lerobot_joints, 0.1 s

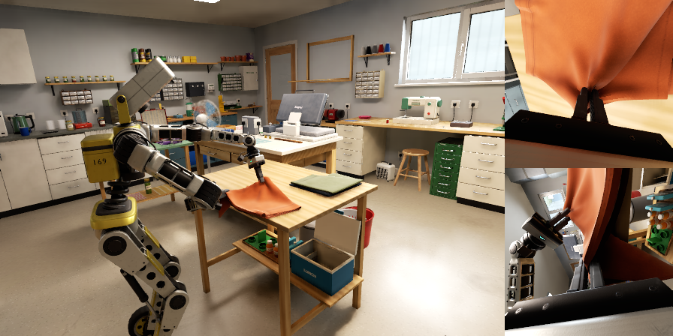R joints 56 28 -114 108 -50 -68 23, 437 15 50, 87 48 -8, -6 -5 -100, 6. L joints 86 3 -102 36 114 -63 -148, 621 12 81, 11 -36 -93, -7 93 -37, 7. Torso joints 399. Base. Camera 86 -1297 549, 34 90 -27, 93 -36 -5
{"right_j1.pos": 55.7, "right_j2.pos": 27.5, "right_j3.pos": -113.7, "right_j4.pos": 107.6, "right_j5.pos": -49.7, "right_j6.pos": -67.9, "right_j7.pos": 22.6, "right_grip.pos": 6, "left_j1.pos": 85.6, "left_j2.pos": 3.4, "left_j3.pos": -102.1, "left_j4.pos": 35.6, "left_j5.pos": 113.8, "left_j6.pos": -63.1, "left_j7.pos": -148.2, "left_grip.pos": 6, "t1.pos": 398.6, "forward.pos": 0.0, "left.pos": 0.0, "turn_left.pos": 0.0}

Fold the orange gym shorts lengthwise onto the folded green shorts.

{"right_j1.pos": 59.0, "right_j2.pos": 29.8, "right_j3.pos": -114.2, "right_j4.pos": 112.4, "right_j5.pos": -47.4, "right_j6.pos": -67.6, "right_j7.pos": 20.7, "right_grip.pos": 7, "left_j1.pos": 88.3, "left_j2.pos": 2.2, "left_j3.pos": -104.8, "left_j4.pos": 33.7, "left_j5.pos": 118.0, "left_j6.pos": -65.9, "left_j7.pos": -148.1, "left_grip.pos": 5, "t1.pos": 399.0, "forward.pos": 0.0, "left.pos": 0.0, "turn_left.pos": 0.0}
